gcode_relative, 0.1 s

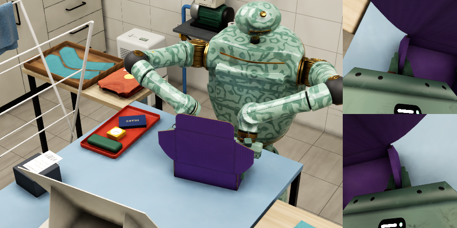R 562 -125 20, 39 1 -92, 4 -100 1, 9. L 556 95 35, 42 -1 -91, 5 -100 3, 10. Base. Camera 1925 471 1186, -77 -35 -54, -40 92 -2

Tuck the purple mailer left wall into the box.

T1 G91 G1 X0.4 Y0.2 Z-0.1 A0.0 B0.0 C0.0 S7.6
T2 G91 G1 X-0.2 Y-0.1 Z-3.0 A0.9 B-0.4 C0.1 S6.0
